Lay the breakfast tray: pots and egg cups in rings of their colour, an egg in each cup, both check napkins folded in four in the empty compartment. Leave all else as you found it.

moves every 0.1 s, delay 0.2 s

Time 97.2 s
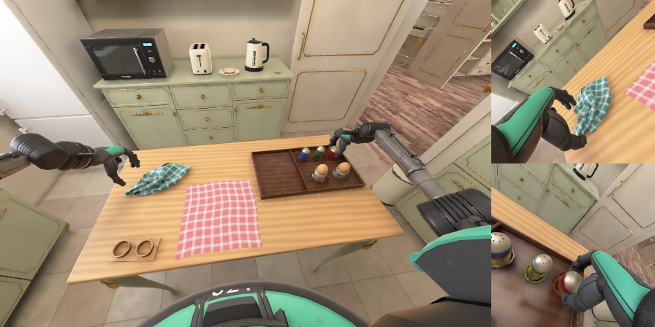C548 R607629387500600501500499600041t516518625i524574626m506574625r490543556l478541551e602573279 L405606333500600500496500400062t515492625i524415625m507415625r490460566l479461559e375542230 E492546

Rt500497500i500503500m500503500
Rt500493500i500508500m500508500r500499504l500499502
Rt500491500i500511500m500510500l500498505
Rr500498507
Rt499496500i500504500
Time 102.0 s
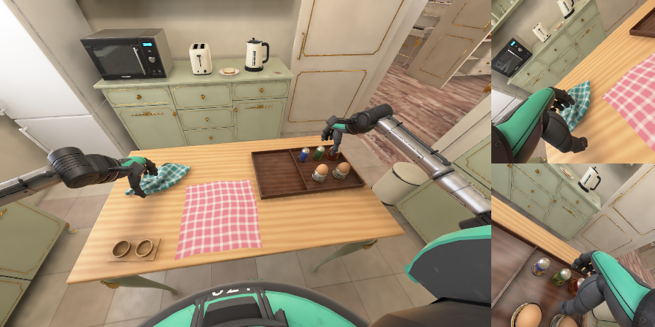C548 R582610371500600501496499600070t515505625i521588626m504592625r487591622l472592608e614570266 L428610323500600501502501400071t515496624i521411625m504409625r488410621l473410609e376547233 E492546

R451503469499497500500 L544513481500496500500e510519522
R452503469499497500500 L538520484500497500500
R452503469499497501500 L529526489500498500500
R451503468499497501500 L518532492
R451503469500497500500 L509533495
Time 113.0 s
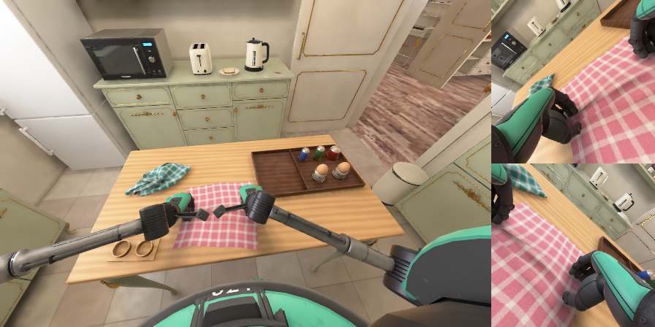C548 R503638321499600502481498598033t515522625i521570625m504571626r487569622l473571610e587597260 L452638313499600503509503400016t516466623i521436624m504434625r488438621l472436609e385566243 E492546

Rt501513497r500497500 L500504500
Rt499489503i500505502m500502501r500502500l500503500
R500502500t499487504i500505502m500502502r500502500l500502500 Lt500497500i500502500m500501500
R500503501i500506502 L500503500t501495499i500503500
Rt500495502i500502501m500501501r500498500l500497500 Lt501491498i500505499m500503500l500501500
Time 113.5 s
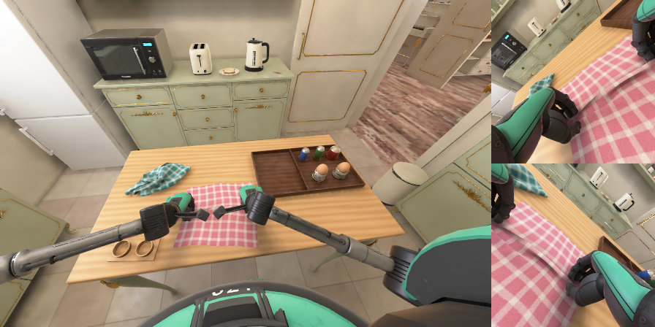C548 R503638320499600502481497598015t516534622i521563624m504566624r487566622l473568610e587597260 L452638313499600503509503400015t515465623i521436624m504435624r488438621l472436609e385566243 E492546

Rt500502500i500498500m500499500r500494500l500494500 Lt501491497i500505499r500501500
R501504500t501508498i500494498m500498499 Lt500495499m500502500r500502500l500502500
Rt501510497i500494498m500497499l500496500 L500503499t500501500i500501500l500502500
R501503500t500506498r500498500 L500504499t499505502i500499501r500502500
Rt500501500i500499500 Lt499506502i500498501m500499501l500501500
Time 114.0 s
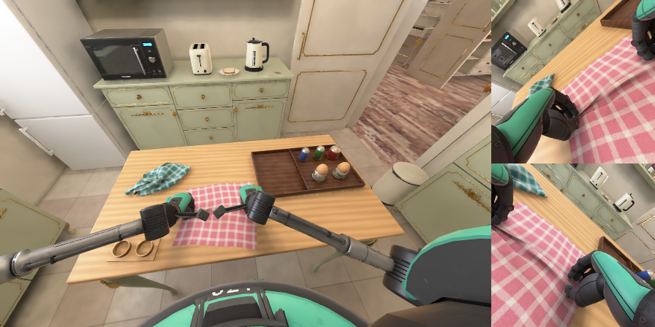C548 R503638321499600502481498598009t516538622i521560624m504564624r487561622l473563610e587597260 L453639313499600503509503400002t516457621i521442624m504438624r488440621l472438609e386567243 E492546

Rt500502500i500498500
Rt501508498i500496499m500498500 Ll500501500
R500503500i500495499r500499500l500499500 Lt500504502i500497501
R500503500t500504499i500497500m500498500r500498500l500498500 L499503499t500505502
Rt499500500i500499500 Lr500501500
Rt499498501i500500501m500500501r500498500l500498500
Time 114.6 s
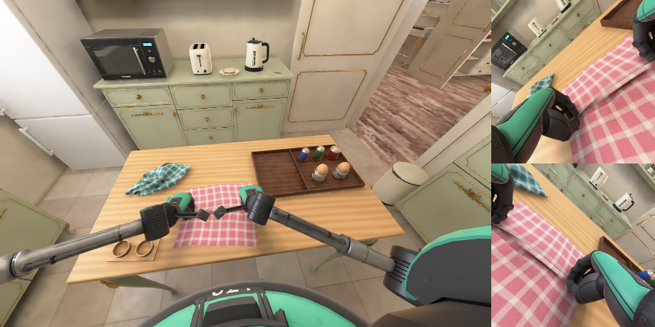C548 R503638321499600503481497598001t516543621i521557623m504561623r487560622l472562610e587597260 L453639313499600503509503400004t516460622i521441624m504438624r488441621l472440609e386567243 E492546

R500504499t500502500i500498500m500499501 Lt500502501i500500501m500500501l500501500
Rt501509497i499495499m500497500 Lt500496499i500503500m500502500
R500504499t501511496i499494498m500497499r500499500l500499500 Lt501489496i500507498m500504499
Rm500497499r500498500l500498500 Lt501487495i500507497m500505499r500501500l500501500
Rt501511496i500493498 L500504499i499506498r500502500
Rm500498500
Rr500499500l500499500 Li499507498l500501500
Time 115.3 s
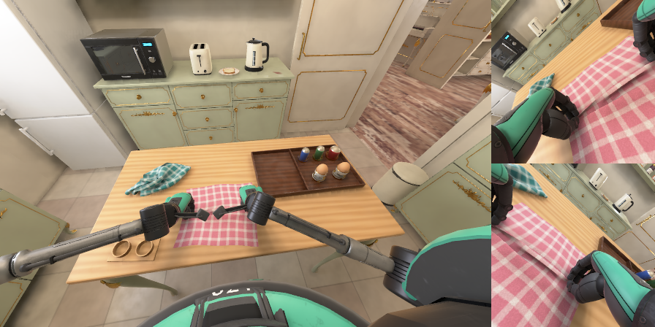C548 R503638321499600503481497598000t516543622i520556624m504557623r487556622l472558610e587597260 L452639313500600503509503400000t516456621i521443624m504442624r488443621l472441609e386567243 E492546

Ri500492498 Lt502490496m500502499
Rt501511496m500498500r500499500l500499500 Ll500501500
R500501500t501512495r500499500 L499501499r500501500
R500493499i499491497r500498500l500499500 L499493499i500508498
R500485500m500498499l500498500 L499485500
R500478501t502512495 L500478501t502490496m500502500l500501500
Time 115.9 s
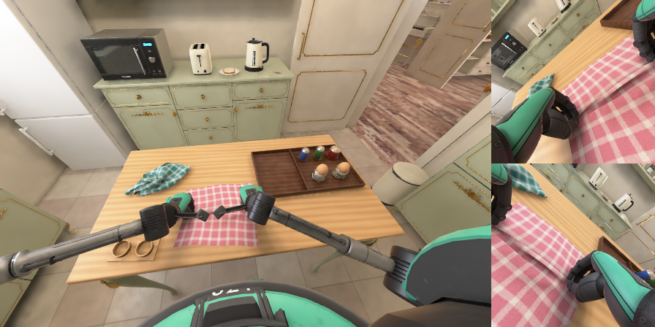C548 R503638320499600503481497598000t515544622i521556625m504556624r487554622l472556610e587597260 L453638313500600503509503400000t515455621i520442624m504443624r488445621l472443609e385566243 E492546

R500481500 L500481500
R500489499 L500489500i499509497m500502500r500501500
R500496500 Lt502489496l501501500
hold
Lm500502499r500501500l500501500
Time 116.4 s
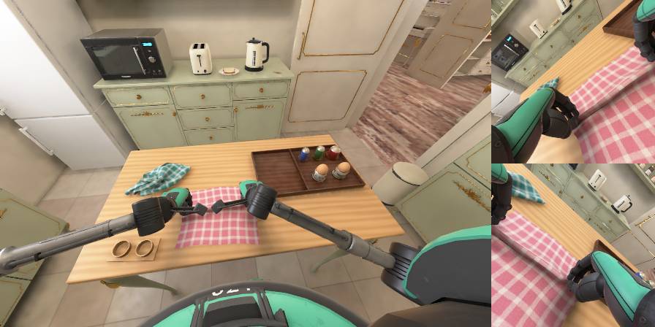C548 R503630320499600502481498598000t515544622i520556625m504556624r488553622l472555610e586596262 L453631313500600503509503400000t515455621i521443625m504444624r488446621l472444609e384564242 E492546

R500498501 L500498500t502489495i500510496m500503499
R500492503 L500491503499500500500l500501500
R499483507499500500500 L499482507
R499471512 L498471512499500500500
R498462517498500499500 L497463517498500500500
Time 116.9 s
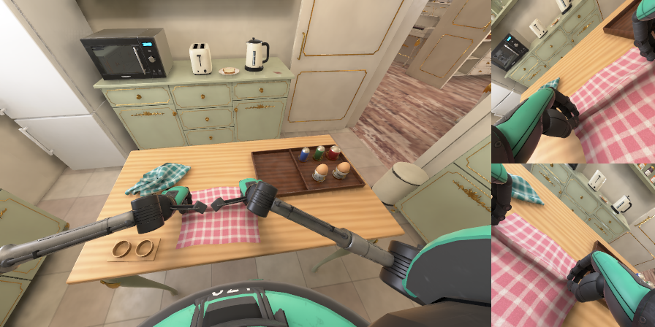C548 R503627322500600502481498598000t515544622i520556625m504556624r488553622l472555610e586596263 L452627314500600502509502400000t516454622i521442625m504445624r488447621l472445609e384563243 E492546

R497458522498499499500e486492528 L497458522e499485514
R496458526e484489531 L497458526498500500500
R496460531 L496460530
R496469531 L496468531
R497495520 L497494520
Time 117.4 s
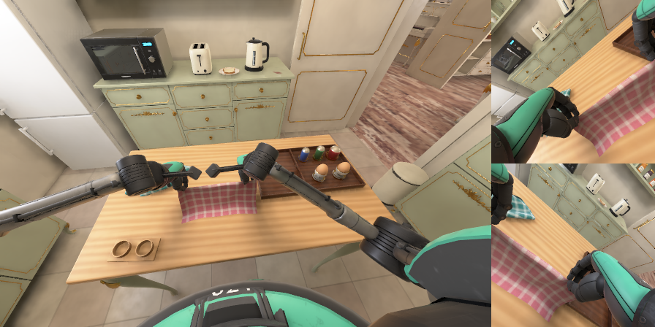C548 R501607333500600500480500598000t515544622i520556625m504556624r488553622l472555610e578592276 L451607326500600499509499400000t516454621i521442625m504445624r488447621l473445609e384556250 E492546

R499521505501500500500 L499521505502500500500
R502536490505500501500 L501536490506499500500
R504535480510500502500 L502536480510499500500
R504532475513500502500 L503532475512500501500
R504528475514500503500m500498499 L504528475514500501500
